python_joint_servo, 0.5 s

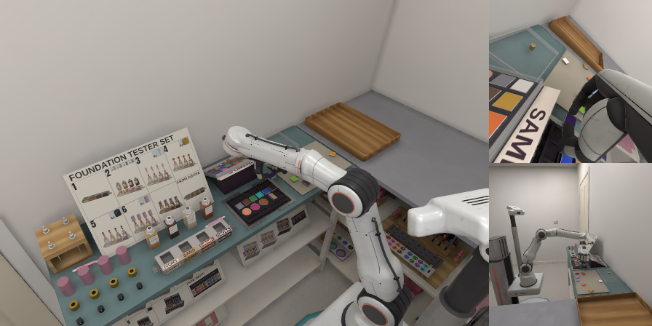R joints -8 23 80 -77 111 67, 633 -76 42, -9 -10 -99, -3 -99 11, 9, tips 25 45 154, 25 86 156, 9 64 89, -14 60 80, -31 59 73. Torso joints 296. Base. Camera -45 585 930, 60 -46 -66, -61 -79 0
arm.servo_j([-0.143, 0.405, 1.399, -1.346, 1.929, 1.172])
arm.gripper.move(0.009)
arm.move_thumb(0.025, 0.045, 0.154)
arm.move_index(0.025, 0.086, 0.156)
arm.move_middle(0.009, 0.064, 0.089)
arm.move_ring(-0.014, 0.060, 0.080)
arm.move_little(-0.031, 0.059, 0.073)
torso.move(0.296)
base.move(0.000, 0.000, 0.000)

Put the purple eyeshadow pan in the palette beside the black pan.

arm.servo_j([-0.176, 0.425, 1.412, -1.339, 1.926, 1.201])
arm.gripper.move(0.000)
arm.move_thumb(0.025, 0.053, 0.151)
arm.move_index(0.026, 0.079, 0.153)
arm.move_ring(-0.015, 0.061, 0.079)
